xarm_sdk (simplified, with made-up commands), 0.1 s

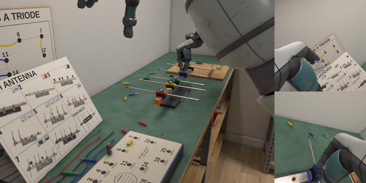R 647 -190 134, 2 1 -100, 80 -60 1, 0, tips 13 51 150, 26 65 152, 9 55 91. L 625 548 452, 42 -7 -91, -89 16 -42, 119, tips 21 14 152, 30 -130 154, 6 -130 154. Base. Camera 286 1056 498, 42 -83 -37, -89 -46 0
right.set_servo_cartesian([646.9, -189.9, 134.3, 179.6, -1.2, 53.1])
right.set_gripper_position(0)
right.move_thumb(12.9, 50.7, 150.1)
right.move_index(26.0, 65.1, 152.2)
right.move_middle(8.7, 54.6, 90.7)
left.set_servo_cartesian([625.2, 547.7, 452.5, -155.0, 0.1, -99.8])
left.set_gripper_position(850)
left.move_thumb(21.4, 13.6, 151.9)
left.move_index(29.9, -129.6, 153.6)
left.move_middle(5.8, -130.1, 154.5)
base.move(0.0, 0.0, 0.0)

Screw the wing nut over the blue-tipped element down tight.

right.set_servo_cartesian([643.5, -191.8, 131.3, 179.9, -0.2, 56.7])
right.set_gripper_position(106)
right.move_thumb(20.4, 30.7, 153.0)
right.move_index(22.5, 85.1, 154.7)
right.move_middle(8.7, 54.5, 92.2)
left.set_servo_cartesian([625.2, 547.6, 452.2, -155.0, 0.1, -99.8])
left.move_thumb(21.4, 13.5, 151.9)
